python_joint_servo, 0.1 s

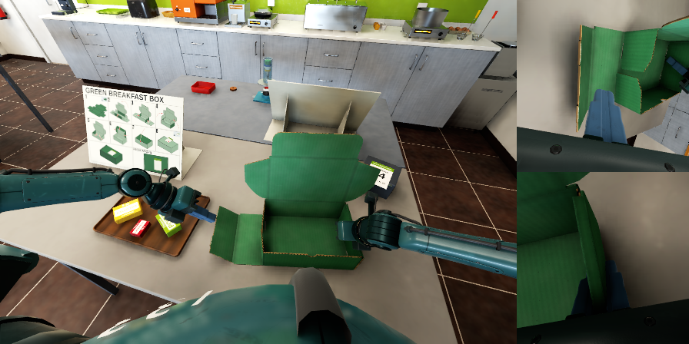R joints 64 44 -103 104 32 -54 74, 478 -172 27, 48 8 -87, 16 -99 0, 9. L joints 63 72 -96 111 109 -32 19, 395 212 105, 20 -65 -73, -1 -75 66, 0. Torso joints 492. Base. Head 12 45. Camera 107 17 602, 69 15 -71, 21 -98 0
right.servo_j([1.119, 0.771, -1.795, 1.810, 0.552, -0.943, 1.295])
right.gripper.move(0.009)
left.servo_j([1.105, 1.264, -1.675, 1.939, 1.907, -0.552, 0.332])
left.gripper.move(0.000)
torso.move(0.492)
base.move(0.000, 0.000, 0.000)
head.move(0.210, 0.786)

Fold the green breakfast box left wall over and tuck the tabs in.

right.servo_j([1.098, 0.767, -1.799, 1.796, 0.504, -0.932, 1.317])
right.gripper.move(0.000)
left.servo_j([0.973, 1.237, -1.649, 1.817, 2.110, -0.452, 0.162])
head.move(0.208, 0.784)
